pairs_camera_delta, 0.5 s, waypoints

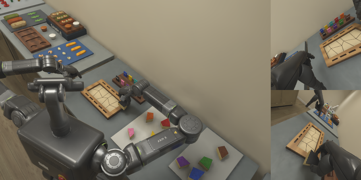R -63 69 1168, -6 69 72, -66 -57 49, 21, tips 15 22 124, 15 71 125, 6 46 63, -10 43 56, -22 42 51. L -377 -50 1217, -6 69 72, -61 55 -57, 72, tips 15 12 123, 15 -106 124, 6 -43 74, -10 -40 66, -21 -39 60. Base. Camera 986, 6 -69 -73

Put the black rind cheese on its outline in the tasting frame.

R: position x=-129 y=-48 z=+39 rotation rx=-0.1 ry=-0.3 rz=-0.3 grip=-15 thumb thumb_x=+1 thumb_y=+10 thumb_z=-2 index index_x=+1 index_y=-9 index_z=-1 middle middle_x=+0 middle_y=-1 middle_z=+1 ring ring_x=+0 ring_y=+0 ring_z=+0 little little_x=+0 little_y=+0 little_z=+0 | L: position x=-1 y=+0 z=+1 rotation rx=-0.1 ry=+0.0 rz=+0.0 grip=-1 thumb thumb_x=+0 thumb_y=+0 thumb_z=+0 index index_x=+0 index_y=+0 index_z=+0 middle middle_x=+0 middle_y=+0 middle_z=+1 ring ring_x=+0 ring_y=+0 ring_z=+0 little little_x=+0 little_y=+0 little_z=+0 | base forward=+0 left=+0 turn_left=+0.0
